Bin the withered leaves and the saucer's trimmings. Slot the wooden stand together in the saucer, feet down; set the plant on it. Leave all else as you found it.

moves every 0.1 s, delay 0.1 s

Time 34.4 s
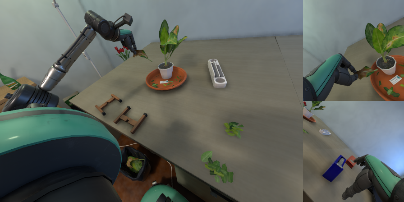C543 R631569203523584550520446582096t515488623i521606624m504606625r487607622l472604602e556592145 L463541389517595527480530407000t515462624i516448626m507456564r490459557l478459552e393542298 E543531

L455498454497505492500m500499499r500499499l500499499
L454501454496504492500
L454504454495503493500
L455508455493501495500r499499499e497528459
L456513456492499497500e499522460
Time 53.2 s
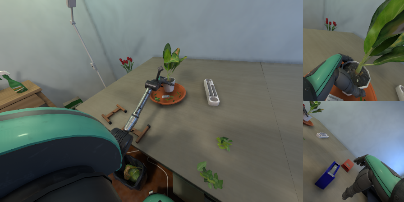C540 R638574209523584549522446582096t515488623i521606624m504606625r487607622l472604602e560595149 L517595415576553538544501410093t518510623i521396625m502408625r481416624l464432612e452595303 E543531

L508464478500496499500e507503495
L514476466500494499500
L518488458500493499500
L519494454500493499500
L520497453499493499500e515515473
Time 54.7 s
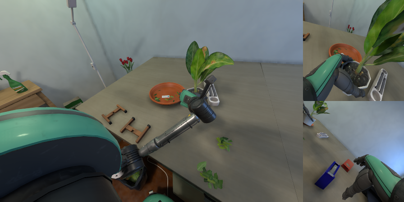C540 R638574209523584549522446582096t515488623i521606624m504606625r487607622l472604602e560595149 L547590353557552564575498434093t518510623i521396625m502408625r481416624l464433612e465603287 E543531

L514522477500496500500e506500498
L507523488
L503521495
L500512499
hold
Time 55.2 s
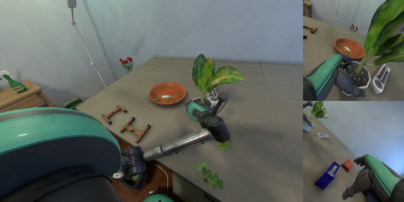C540 R638574209523584549522446582096t515488623i521606624m504606625r487607622l472604602e560595149 L550600347555552566578498437093t518510623i521397625m502408625r481416624l464433612e466604285 E543531

L499499499499500500500
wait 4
L500498500
hold
hold
L499498499
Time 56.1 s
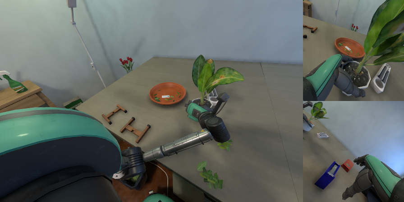C540 R638574209523584549522446582096t515488623i521606624m504606625r487607622l472604602e560595149 L550600347555552565578498437093t518510623i521397625m502408625r481416624l464433612e466604285 E543531

hold
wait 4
L500500500
L500502500501500500500
L500504500
L500504500
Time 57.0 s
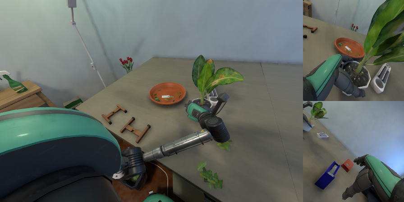C540 R638574209523584549522446582096t515488623i521606624m504606625r487607622l472604602e560595149 L550601347555552566578498437093t518510623i521397625m502408625r481416624l464433612e466604285 E543531

L499504500
L499504499
L500504499500500501500
L500504500
L500504500
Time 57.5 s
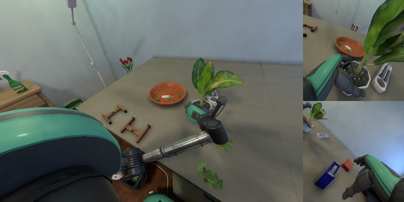C540 R638574209523584549522446582096t515488623i521606624m504606625r487607622l472604602e560595149 L550603347554552566578499437093t518510623i521396625m502408625r481416624l464433612e465604285 E543531

L500499500
L500498500
hold
hold
hold
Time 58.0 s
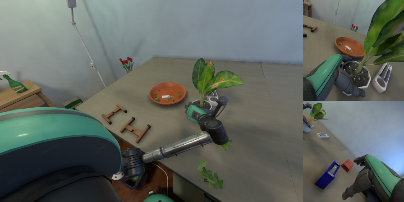C540 R638574209523584549522446582096t515488623i521606624m504606625r487607622l472604602e560595149 L550603347554552566578499437093t518510623i521397625m502408625r481416624l464433612e465604285 E543531

hold
L499500500t497487502m501506499r501505500l503503500
Lt499496501i500501500m500502500r500502500l501501500
Lt500501500i500499500m500499500r500499500l500499500
Lt499502500i500499500m500499500r500499500l501499500
Lt499502500i500499500m500499500r500498500l501498500
Lt500501500i500499500m500498500r500498500l501497499
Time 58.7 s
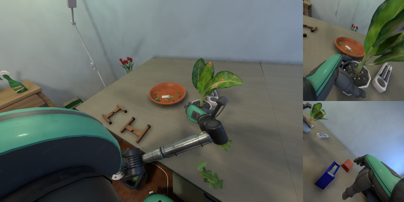C540 R638574209523584549522446582096t515488623i521606624m504606625r487607622l472604602e560595149 L550603347554552566578499437096t518514622i521394624m502406625r481414624l464431612e465604285 E543531

Lt499502500i500496498m500492500r501492499l503495499
Lt498505497i500490494m501484498r503481498l505490498
Lt497510494i499485490m502481494r504478496l505484498
Lt499509493i499488489m502486494r505479493l505481497
Lt498506495i500491493r504487493l501484496
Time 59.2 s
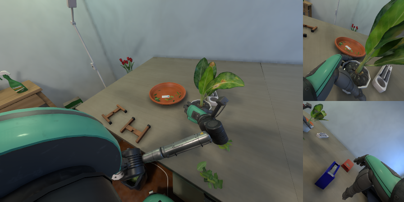C540 R638574209523584549522446582096t515488623i521606624m504606625r487607622l472604602e560595149 L550603347554552566578499437096t516524617i521382618m503387622r484392621l470415610e465604285 E543531

Lt499500499i501500500l502487495
Lt500497502i500505504l501490495
Li500506504l501484491
Lt500498501
L500499500501500500500l501493495
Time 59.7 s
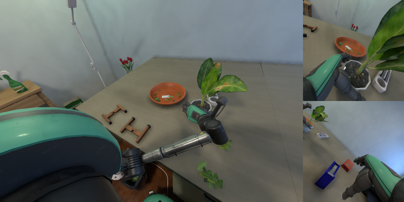C540 R638574209523584549522446582096t515488623i521606624m504606625r487607622l472604602e560595149 L550603347554552566578499437096t515524616i521383617m504383619r487383615l472393601e465604285 E543531

Ll500496497
Ll499496497
Ll499496497
hold
hold
